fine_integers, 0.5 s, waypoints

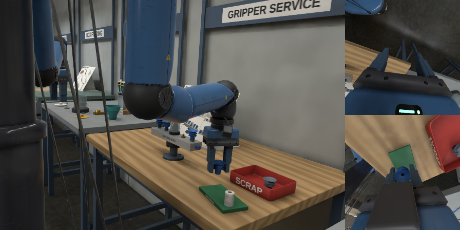R 376 -242 86, 0 0 -100, 69 -72 0, 38. L 367 508 214, 0 0 -100, 15 99 0, 71. Base. Camera -384 -557 387, 83 53 -18, 55 -84 5
37616,-24151,8595,29126,11708,-52,3816,36698,50812,21370,2388,31314,51,7109,0,0,0

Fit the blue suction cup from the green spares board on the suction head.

43932,-16111,13460,29166,11732,-30,2558,43394,41637,19949,7168,30566,-15,4697,4,0,3
